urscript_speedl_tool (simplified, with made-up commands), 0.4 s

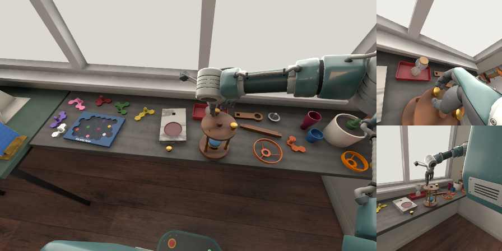R 109 461 419, 0 100 1, 62 -1 78, 30, tips 15 25 124, 24 69 125, 7 70 126, -10 40 65, -22 40 58. Base. Camera 660, 0 80 60, 100 0 0

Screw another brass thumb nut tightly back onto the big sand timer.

speedl(in_tool([0.003, 0.002, 0.000, 0.01, 0.02, 0.49]), a=5)
rq_move(239)
set_thumb([0.000, 0.015, 0.000])
set_index([0.000, -0.019, 0.000])
set_middle([0.001, -0.024, 0.000])
set_ring([0.000, 0.000, 0.000])
set_little([0.002, -0.003, 0.005])
set_base([0.000, 0.000, 0.000])
